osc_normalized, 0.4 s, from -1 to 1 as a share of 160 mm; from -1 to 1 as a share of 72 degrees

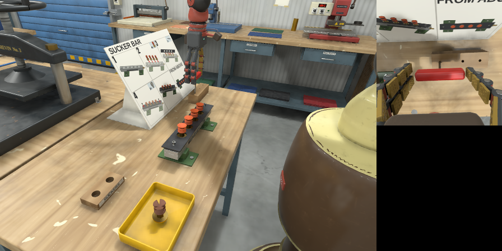R 548 -347 117, 0 0 -100, -15 -99 0, 102. Camera 368 554 445, 19 -83 -53, -97 -24 2

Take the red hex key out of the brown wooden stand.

[-0.005, 0.004, -0.013, 0.000, 0.000, 0.000, -0.55]
